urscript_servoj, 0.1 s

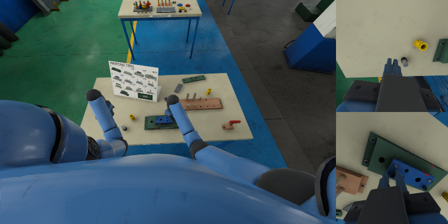R joints -33 19 78 0 -97 165, 476 45 81, 0 0 -100, -75 66 0, 21. L joints 40 11 102 0 -112 -41, 395 479 145, 0 0 -100, -2 -100 0, 5. Torso joints 828. Base. Camera 94 11 875, 46 8 -88, 16 -99 0
servoj([-0.5792, 0.3354, 1.3581, 0.0047, -1.6915, 2.8743]) # right
rq_move(197) # right
servoj([0.6960, 0.1844, 1.7748, -0.0019, -1.9601, -0.7128]) # left
rq_move(241) # left
set_torso([0.828])
set_base([0.000, 0.000, 0.0000])

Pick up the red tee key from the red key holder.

servoj([-0.5597, 0.3214, 1.4267, 0.0048, -1.7456, 2.8376]) # right
rq_move(134) # right
servoj([0.6958, 0.1835, 1.7764, -0.0019, -1.9606, -0.7127]) # left
rq_move(235) # left
